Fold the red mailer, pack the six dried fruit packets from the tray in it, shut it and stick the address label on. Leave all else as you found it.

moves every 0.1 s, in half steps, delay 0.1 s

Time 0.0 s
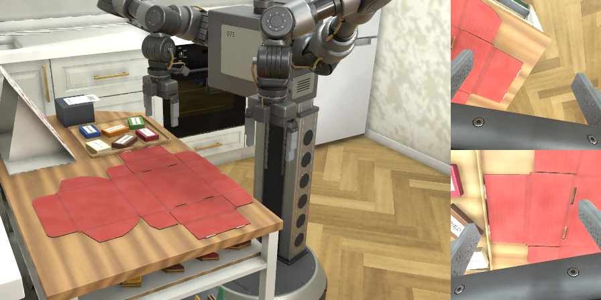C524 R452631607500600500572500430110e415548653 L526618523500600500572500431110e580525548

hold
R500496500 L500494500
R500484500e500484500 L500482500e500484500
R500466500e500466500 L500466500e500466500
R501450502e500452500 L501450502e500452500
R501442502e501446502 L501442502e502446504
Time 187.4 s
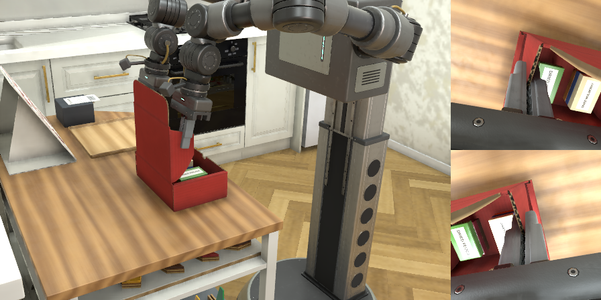C524 R447618574480597489453500588002e448529637 L474618529480597487443500582002e534530505

R517508506490510518500 L515508512489492519500
R516510508489502519500 L516510510489500519500
R516510510488498521500e511486487 L516510510486500521500
R519514513487496525500e519480475 L518514510483504524500
R522518516485494531500e522488461 L523518512480506527500
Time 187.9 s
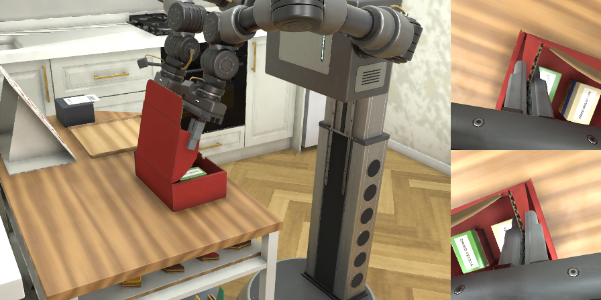C524 R451620575462590480458503591002e449529635 L477620531465590475438497579002e534529505

R522520516484492533500e526504445 L526522511477508528500e472500537
R520522516486490533500e539504425 L524524511477508528500e460494558
R518524515486492533500e570500391 L520526509477508528500e447500583
R517524512487496531500e598502367 L520526509477506528500e437506611
R513516507490498522500e582506400 L514518507485504518500e451506591
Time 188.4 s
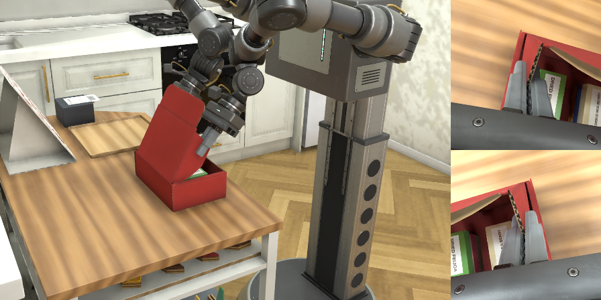C524 R455626579441573465451503587002e458528619 L483625534442572463445497583002e526530516

R507506505
L499502502500500500500
hold
hold
L500502500
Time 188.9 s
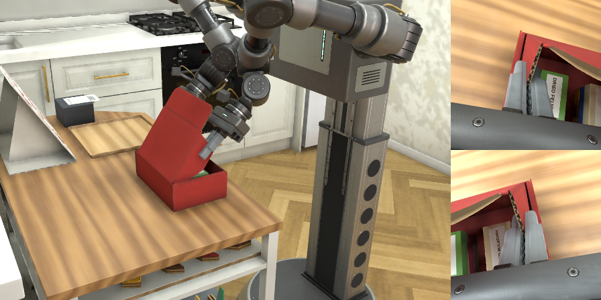C524 R457627580437567462451502587002e468529606 L484627535437567461446498584002e520530527

hold
hold
hold
L500502500500500500520
hold
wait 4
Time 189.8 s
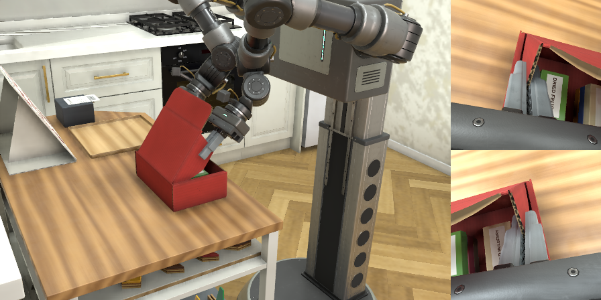C524 R457627580437567462451502587002e468529606 L484627535437567461446498584002e520530528

hold
hold
L511488504e500476519
L540462514504500499500e505438551
L559444519511498500503
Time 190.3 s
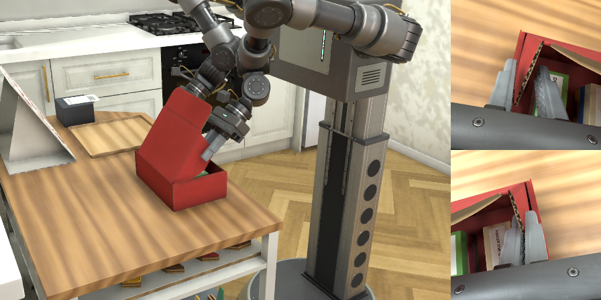C524 R457627580437568462451502587002e468529607 L484627535437567461446498584022e520529529

L552452510525498496500
L534474495536498496505
L519486483542498496500
L516492480542498496503
L514490486542500496500
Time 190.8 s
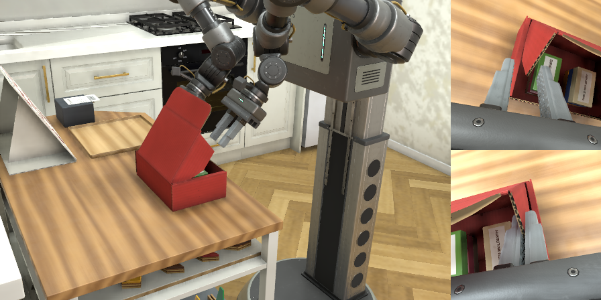C524 R457627580437568463451502587002e468529607 L494618536439575475444482581027e533518514

L512488489542500496500
L510486489544500496500
L510488489544500496504
L508488488544500496500
L508488490542500496500
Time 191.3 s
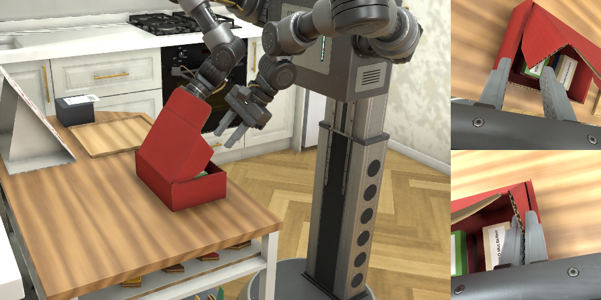C524 R457627580437568463451502587002e468529606 L497615533442582502442457570034e562528483

L507488492541498498500
L504490495541498498503
L503490497542498496500e565536472
L501488498542500496500e553530481
L500488500542500496500
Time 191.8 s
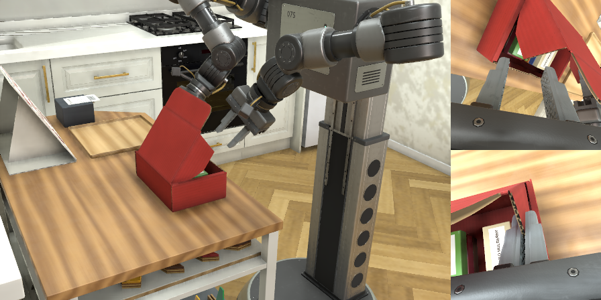C524 R457627580437568463451502587002e468529606 L499613531445578530440438550037e582538472

L498490499542498496500
L496488501542498496500
L495490502542498496503
L494490506541500498500
L494490506541498498500
